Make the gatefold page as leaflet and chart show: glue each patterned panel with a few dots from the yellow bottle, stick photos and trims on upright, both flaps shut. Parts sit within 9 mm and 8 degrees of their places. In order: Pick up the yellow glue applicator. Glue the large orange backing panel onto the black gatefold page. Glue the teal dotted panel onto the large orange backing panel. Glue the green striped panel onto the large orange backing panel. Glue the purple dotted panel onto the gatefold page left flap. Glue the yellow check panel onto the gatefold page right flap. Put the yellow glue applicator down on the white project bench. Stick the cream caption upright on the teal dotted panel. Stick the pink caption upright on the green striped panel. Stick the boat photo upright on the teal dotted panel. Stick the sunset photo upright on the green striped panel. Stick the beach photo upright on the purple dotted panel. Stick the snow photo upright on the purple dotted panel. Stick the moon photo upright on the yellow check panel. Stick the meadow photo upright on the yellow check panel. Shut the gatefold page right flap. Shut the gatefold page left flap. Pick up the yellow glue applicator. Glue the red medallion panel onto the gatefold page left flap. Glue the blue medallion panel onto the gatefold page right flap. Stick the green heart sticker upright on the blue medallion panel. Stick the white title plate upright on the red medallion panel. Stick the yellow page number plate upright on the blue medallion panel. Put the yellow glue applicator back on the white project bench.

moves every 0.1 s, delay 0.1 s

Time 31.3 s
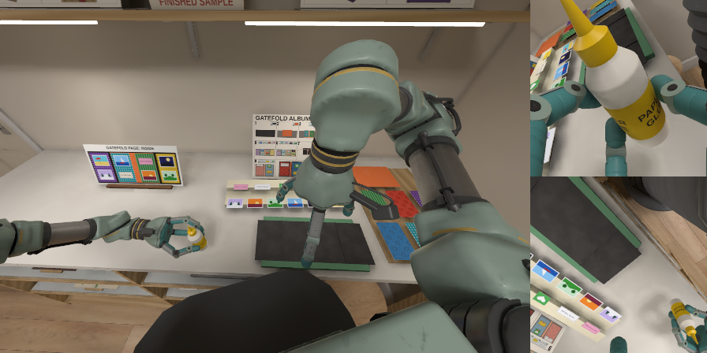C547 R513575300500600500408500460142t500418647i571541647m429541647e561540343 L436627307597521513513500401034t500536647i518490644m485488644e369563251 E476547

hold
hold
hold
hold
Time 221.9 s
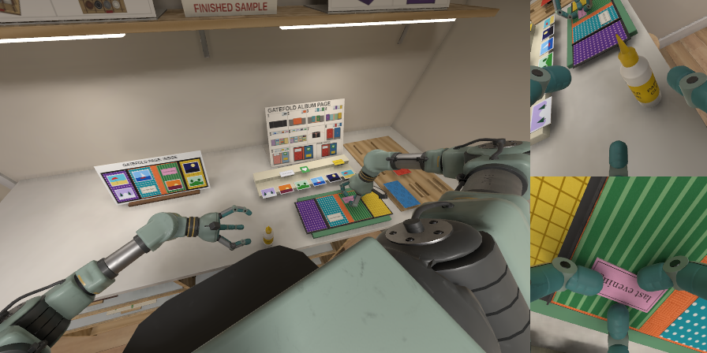C549 R597667361495600499402495479029t500478630i521512633m481511632e620563311 L484641315591538517521494403086t500551646i544475647m455474647e391607247 E471549

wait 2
Rt500498502i498499499m501500500
Rt500495502i501501499m497502500
Rt500491503i505503500m493504501
Rt500490503i506504500m492505500
R499501499t500489503i506505500m493504500
Rt500489504i506505500m494504500
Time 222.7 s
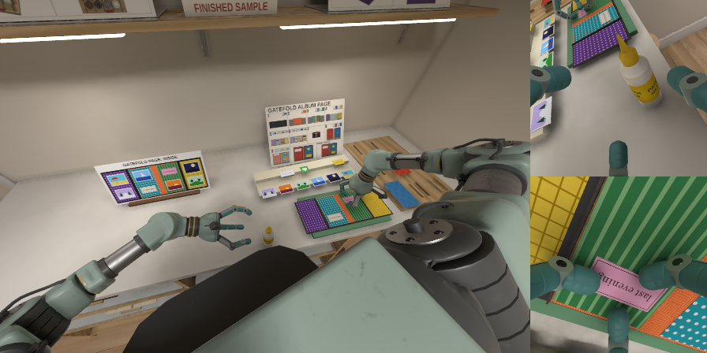C549 R597667361495600499402495479039t500474630i525513632m475514632e620563310 L484641315591538517521494403086t500551646i544475647m455474647e391607247 E471549

Rt500490505i505505501
Rt500491505i504504501m497502501
R499501497i500501501m500500501
R498501497t500493504i499499500m501499500
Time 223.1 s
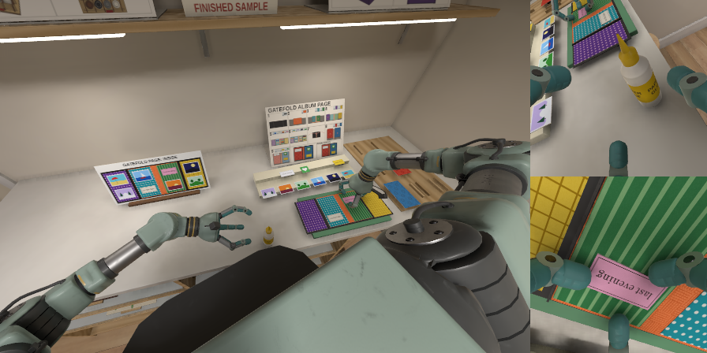C549 R597667361495600499402495479051t500468631i529517633m471517633e620563311 L484641315591538517521494403086t500551646i544475647m455474647e391607247 E471549

R497501497t500496504m502499500
R496500497
R496500497t500498503
R495501497
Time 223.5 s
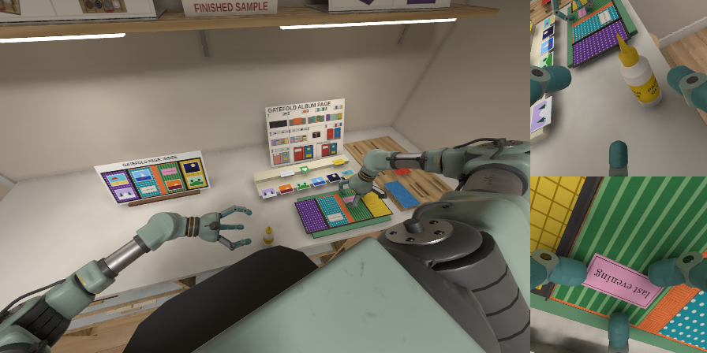C549 R597667361495600499402495479051t500465633i528516633m472516633e620563310 L484641315591538517521494403086t500551646i544475647m455474647e391607247 E471549

R495501497t500500503
R494501496
Rt500502502i499500500
R495502497
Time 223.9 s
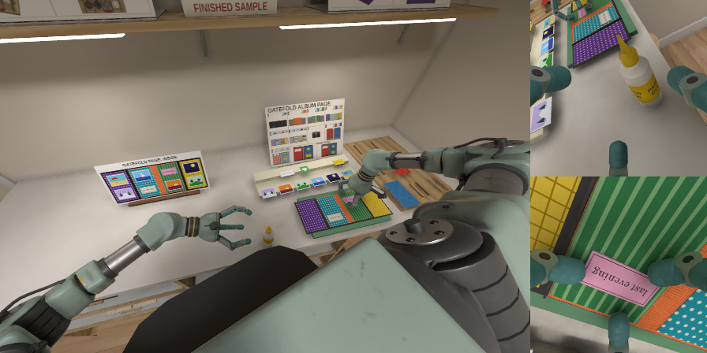C549 R596666361495600499402495479051t500465634i528516633m472516633e620563310 L484641315591538517521494403086t500551646i544475647m455474647e391607247 E471549

Rt500502501
Rt500502501
hold
Rt500502502
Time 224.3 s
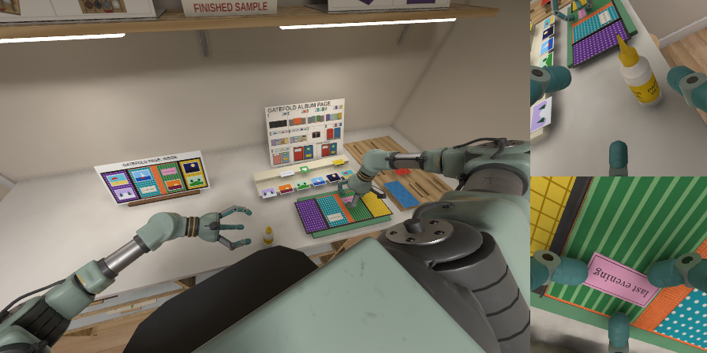C549 R595666361495600499402495479049t500467634i528516633m472516633e620563310 L484641315591538517521494403086t500551646i544475647m455474647e391607247 E471549

Rt500502502
Rt500502501
hold
Rt500501501
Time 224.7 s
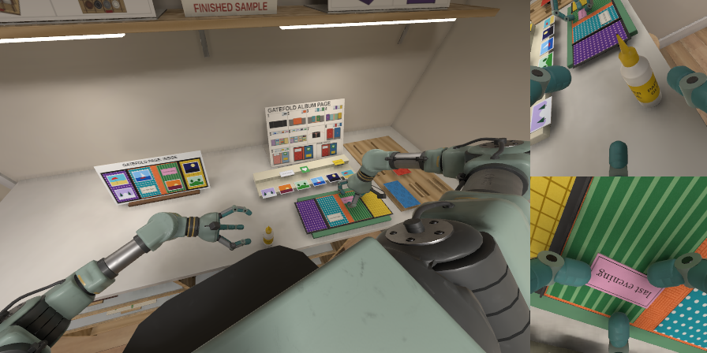C549 R595666361495600499402495479048t500469634i528516633m472516633e620563311 L484641315591538517521494403086t500551646i544475647m455474647e391607247 E471549

hold
hold
R497498497t500500501
R497495497
R498494497500500497500t500499501
